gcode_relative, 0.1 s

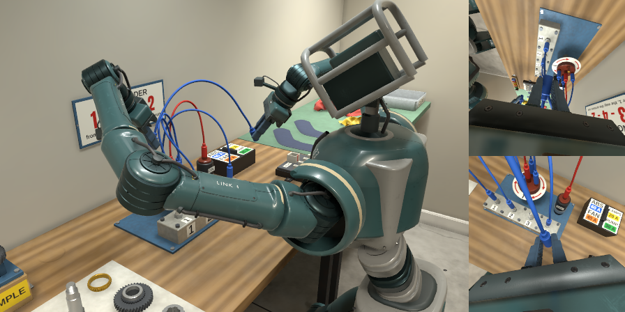R 381 -91 1081, 54 20 -82, 59 -79 20, 18. L 476 231 1131, -1 -54 -84, 100 0 0, 18. Base. Camera -213 828 1466, 55 -74 -39, -81 -59 -1

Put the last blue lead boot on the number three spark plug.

T1 G91 G1 X3.8 Y15.6 Z-3.5 A2.9 B-1.6 C-2.0 S0.1
T2 G91 G1 X16.7 Y-10.0 Z-2.2 A-3.3 B0.0 C0.3 S0.3
